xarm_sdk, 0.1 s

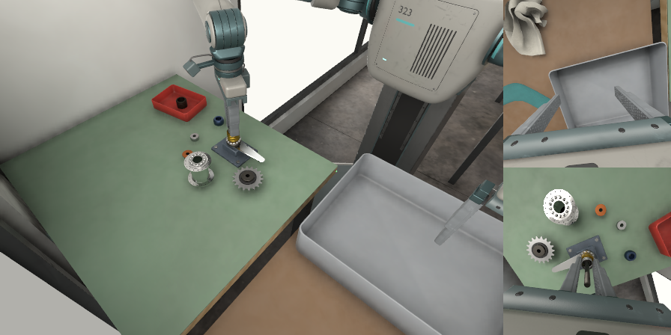R 566 -221 941, 0 0 -100, -42 -91 0, 27. L 541 365 1022, 0 0 -100, 0 -100 0, 128. Base. Camera 927 256 1459, -44 -49 -75, -74 67 -1
right.set_servo_cartesian([566.2, -221.0, 941.2, -180.0, -0.2, -25.1])
right.set_gripper_position(177)
left.set_servo_cartesian([541.2, 364.7, 1022.1, 179.9, 0.1, 0.0])
left.set_gripper_position(850)
base.move(0.0, 0.0, 0.0)

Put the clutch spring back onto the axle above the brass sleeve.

right.set_servo_cartesian([566.6, -221.3, 940.4, -180.0, -0.2, -25.2])
right.set_gripper_position(270)
left.set_servo_cartesian([541.5, 364.5, 1021.9, 179.9, 0.1, 0.0])
base.move(0.0, 0.2, 0.0)
